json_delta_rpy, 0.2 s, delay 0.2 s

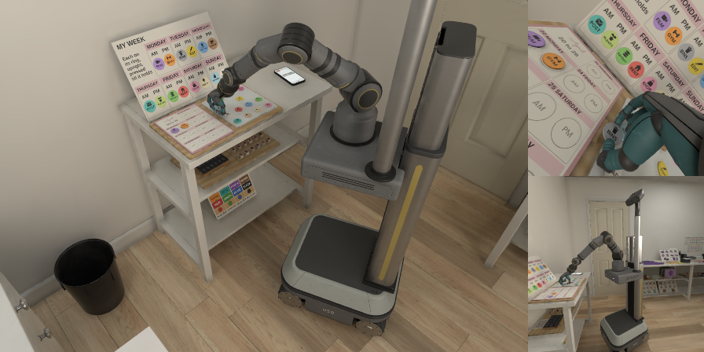R 570 -6 31, 0 0 -100, 91 -41 0, 16, tips 14 19 91, 14 56 92, 5 38 54. Base. Camera -86 1085 877, 29 -67 -68, -92 -39 -1

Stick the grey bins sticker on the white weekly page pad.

{"arm": {"position": {"x": 11.9, "y": 44.1, "z": -2.1}, "rotation": {"roll": -0.1, "pitch": 0.1, "yaw": 1.6}, "grip": 0.15}}
